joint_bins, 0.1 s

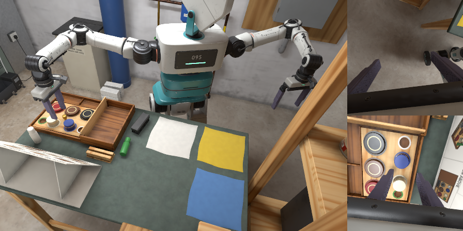R joints 75 117 -71 95 -82 95 -85, 202 -652 140, 0 0 -100, 90 -45 0, 58. L joints 12 106 -7 113 106 -88 21, 340 452 152, 0 0 -100, 0 -100 0, 128. Torso joints 344. Base. Camera 996 -343 898, -66 20 -73, 22 97 7

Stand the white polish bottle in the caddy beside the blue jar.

125 122 132 114 126 130 121 115 128 128 128 128 128 128 128 255 128 128 128 128
